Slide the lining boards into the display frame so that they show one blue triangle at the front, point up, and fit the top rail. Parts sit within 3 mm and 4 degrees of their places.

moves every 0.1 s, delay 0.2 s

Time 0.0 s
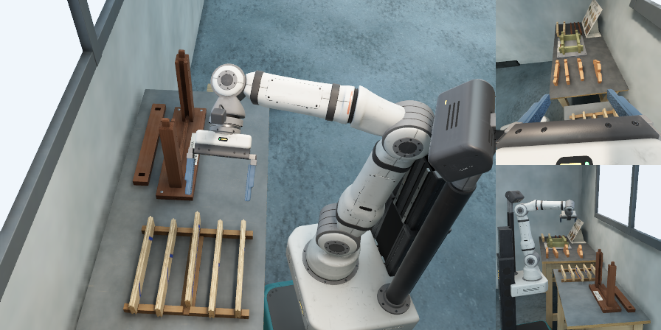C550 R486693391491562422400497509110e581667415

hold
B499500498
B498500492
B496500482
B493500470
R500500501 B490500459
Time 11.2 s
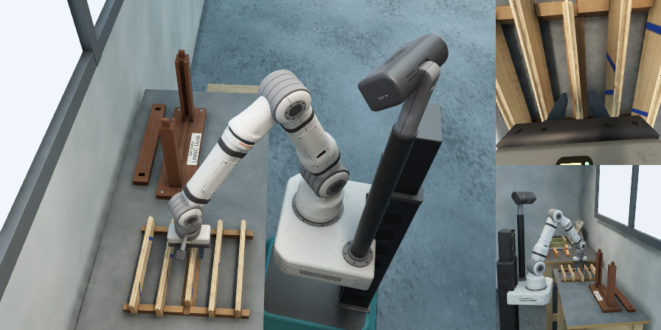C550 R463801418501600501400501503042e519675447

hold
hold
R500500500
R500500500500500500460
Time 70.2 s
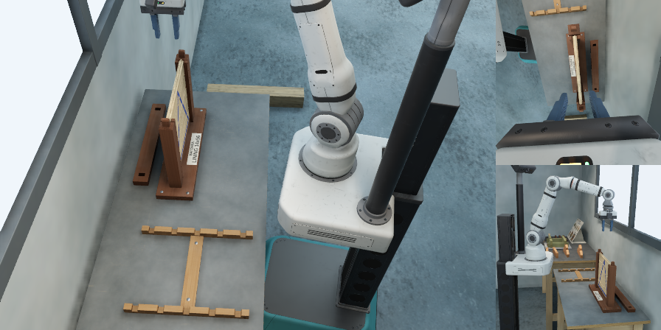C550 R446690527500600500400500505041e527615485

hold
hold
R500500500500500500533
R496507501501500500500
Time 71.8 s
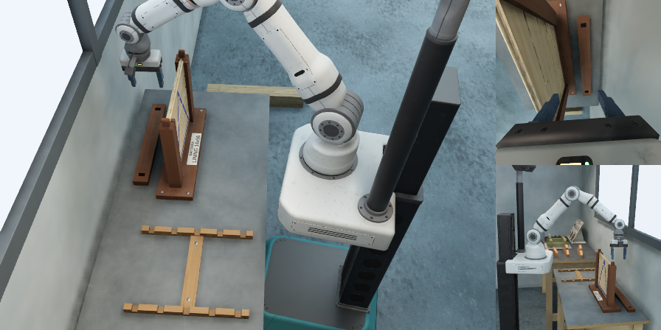C550 R424742532502599517400501504074e497632493

R495561505506500500500
R492558506506500500500
R491554506505500500500
R490549505505499500500
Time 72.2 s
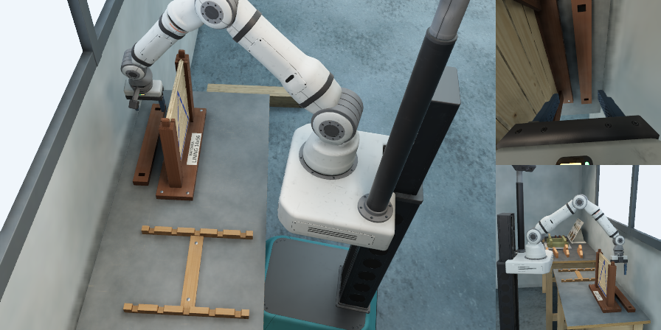C550 R421769535502597526400501504074e484645496

R489543504505499500500
R491532503504500501500
R494521502503500501500
R498510502
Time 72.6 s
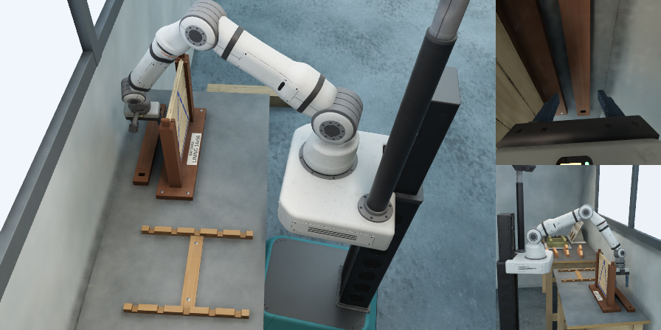C550 R417789537502595533400501504074e474662498

R500503501500500500500
hold
hold
hold
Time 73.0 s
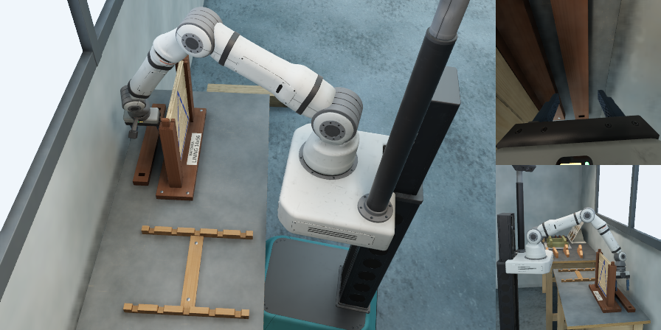C550 R416793537502594534400500504074e471667498

hold
R500509500
R500519500
R500527500
R499528500
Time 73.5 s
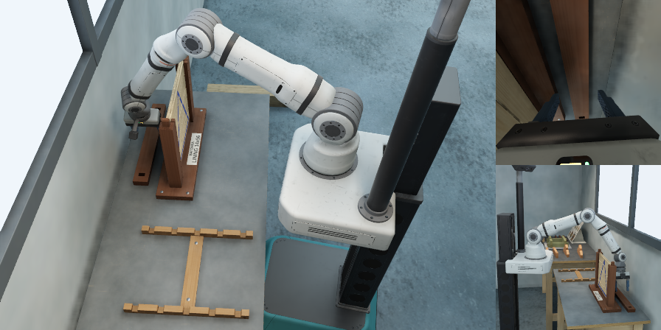C550 R416796537502594534400501504074e471668499

R500523500
R500516500
R500508500
R501503499
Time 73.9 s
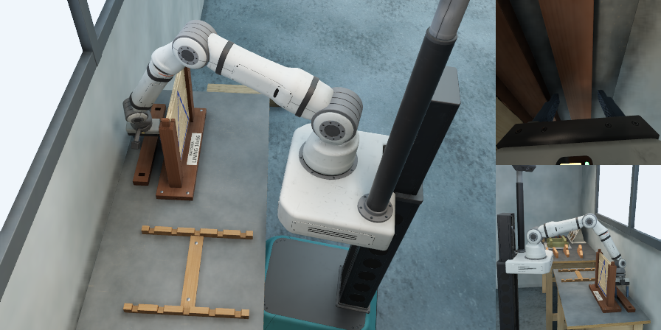C550 R416807538502594534400501504074e468677500

hold
hold
hold
hold
R500500500500500500460
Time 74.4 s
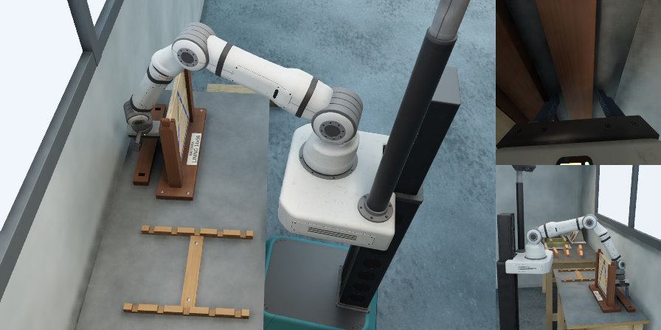C550 R416808537502594534400500504074e467678500

R500500500500500500460
R500500500500500500460
R500499500500500500460
R500499500500500500460
R500500500500500500460
R500500500500500500490
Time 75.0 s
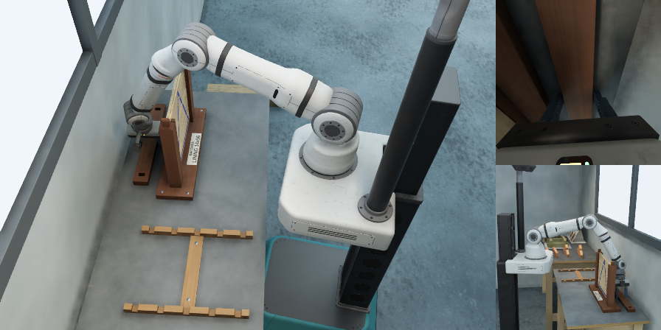C550 R416808537502594534400501504054e467678500

R500500500500500500490
R500495500500500500490
R500487500
R501474500
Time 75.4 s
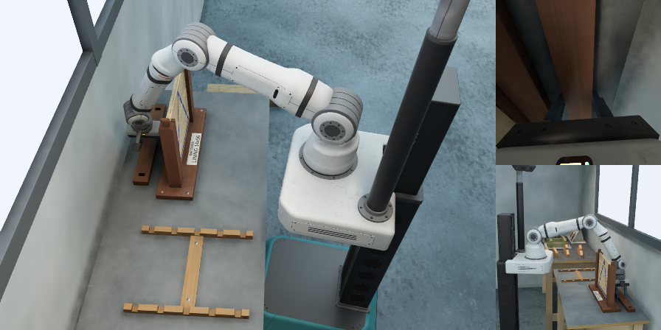C550 R416808537502594534400501504049e467678500

R503461499
R505450496
R509443492
R511440491
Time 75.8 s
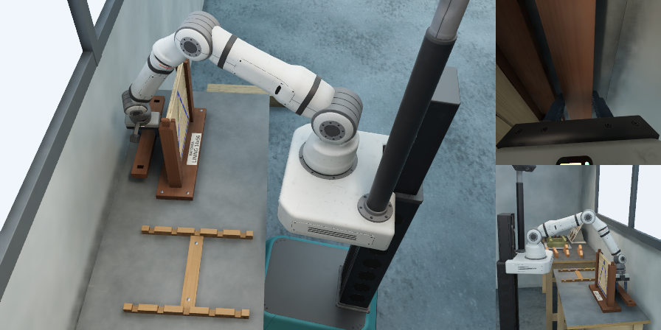C550 R416795537502594534400500504049e470670499

R512439491500501500500
R512439493
R512439494
R512439495
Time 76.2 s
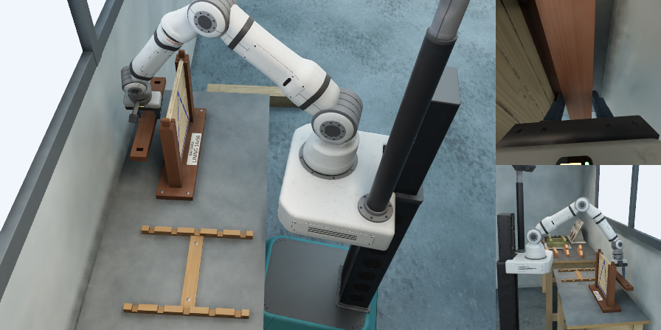C550 R422766533501594534400500504049e483645493

R512439495
R512439495
R514440495
R518445495
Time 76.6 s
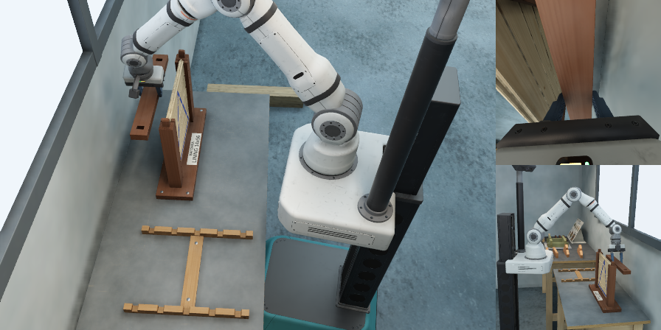C550 R426743531501594534400500504049e494633489

R524455496
R529471496
R532489496
R528504497
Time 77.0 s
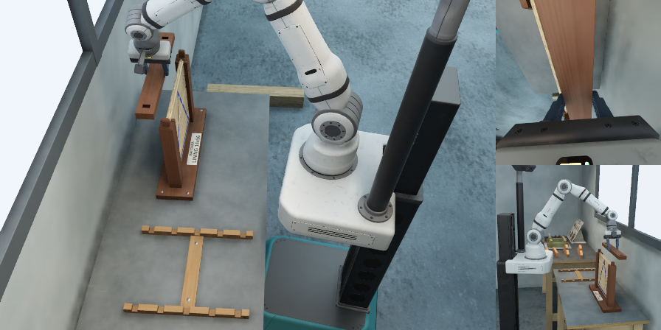C550 R435722529501594534400500504049e509621484

R519511498
R509510499
R503505499
hold
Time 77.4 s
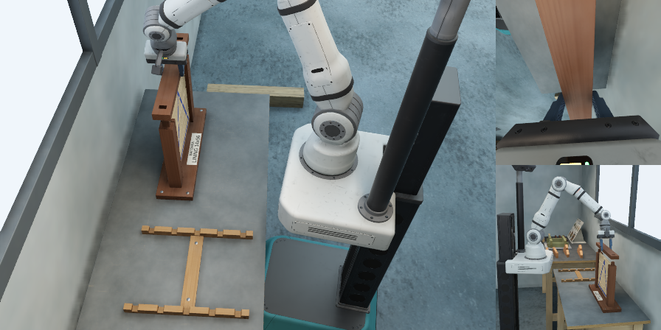C550 R446724528502594534400500505049e517616483

hold
hold
R499505500
R500511500
R500513499
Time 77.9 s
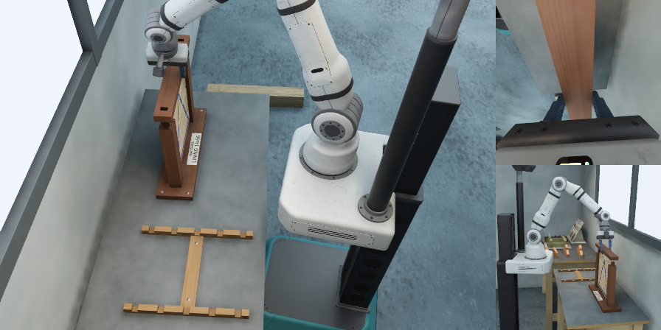C550 R446724528502594534400500504049e517616483

R500512499
R500511500
R500512500
R500512500
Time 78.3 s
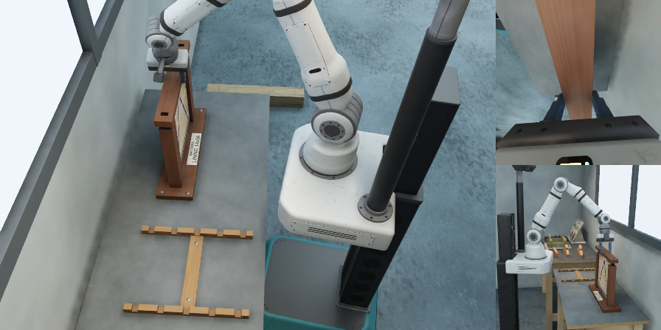C550 R446730528502594534400500505049e514618483

R500510500
R501506500
hold
hold
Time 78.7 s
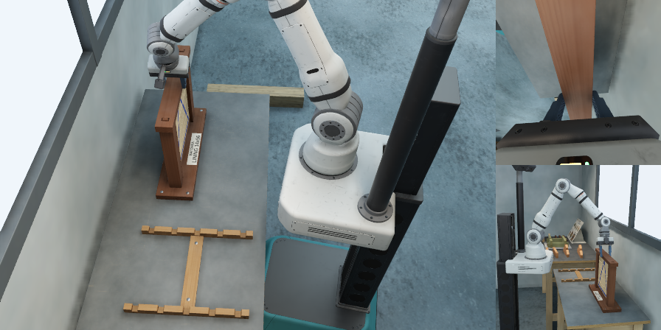C550 R446735528502594534400500504049e511619485

R501502500500500499529
hold
hold
hold
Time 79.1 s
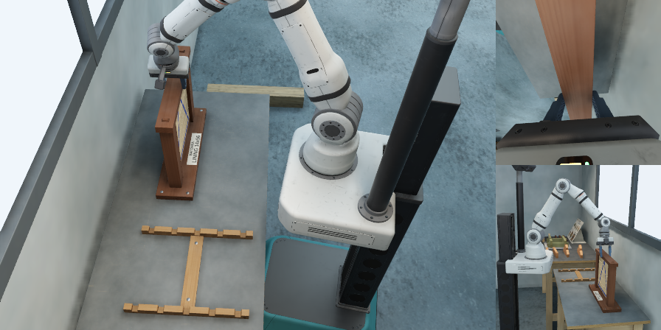C550 R446735528502594534400500504049e511620485

hold
hold
hold
hold
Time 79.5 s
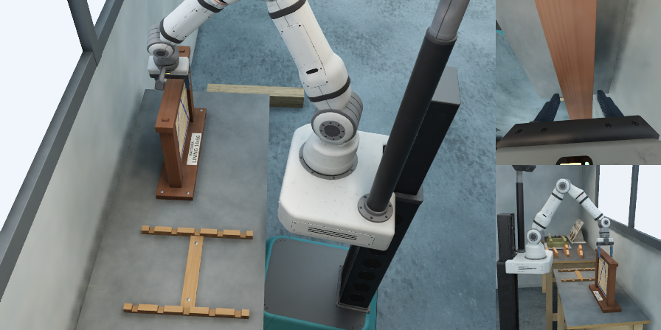C550 R446736528502594534400501504078e511620485

R500495500
R500486500
R503476499499500502500
R508469498499500504500
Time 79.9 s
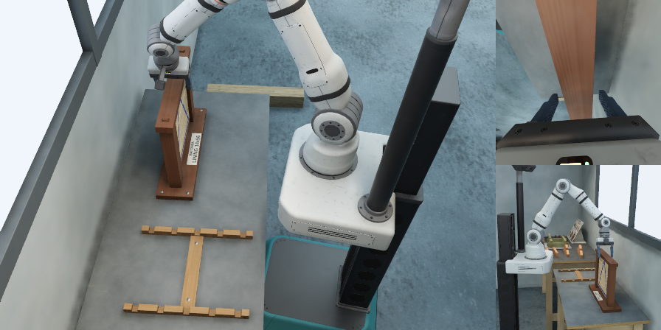C550 R446735528502594534400501504078e511620485

R520471495498499508500
R535480490496497514500
R545487488495497518500
R547489487494497519500
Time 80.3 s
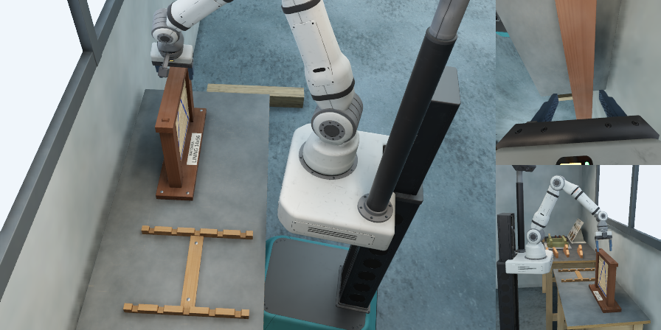C550 R450724527496595532400494504078e523614481

R539492489495497516500
R527495493497498512500
R515497496499499506500
hold
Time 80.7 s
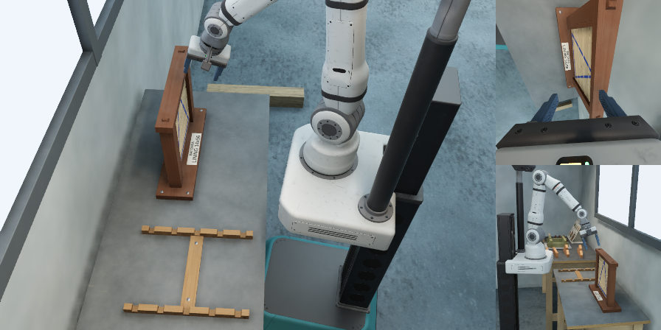C550 R470719521467592523406466500078e553607471

R500500500499500500500
hold
R500500500500500500500
hold
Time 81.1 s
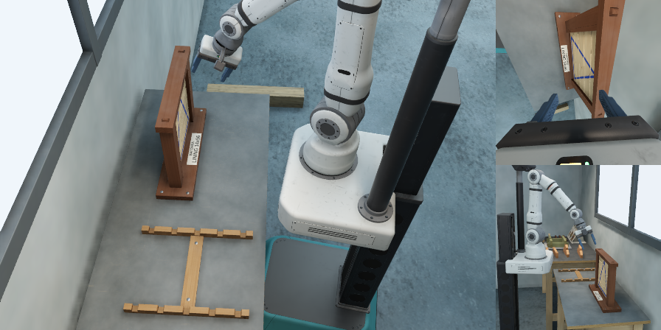C550 R472718520464590522407463500078e555606470

hold
hold
hold
hold
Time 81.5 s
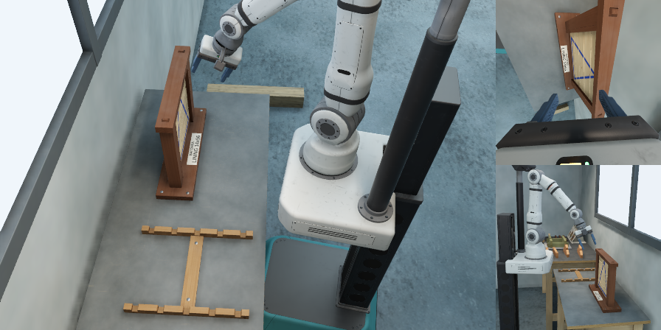C550 R472718520464590522407463500078e555606470

hold
hold
hold
hold
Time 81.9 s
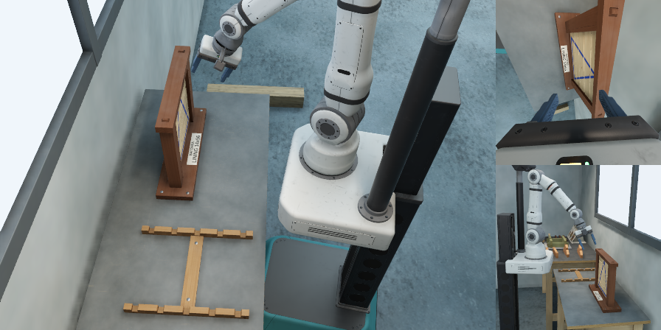C550 R472718520464590522407463500078e555606470

hold
hold
hold
hold
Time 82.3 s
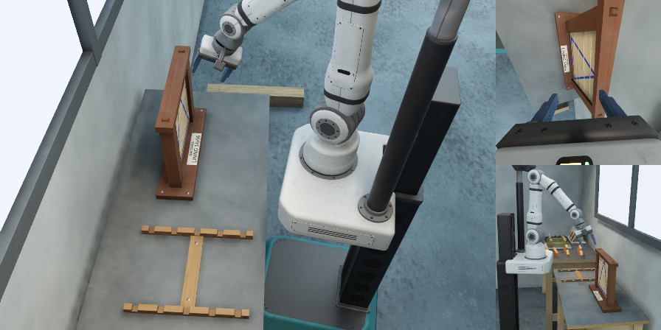C550 R472718520464590522407463500078e555606470

done
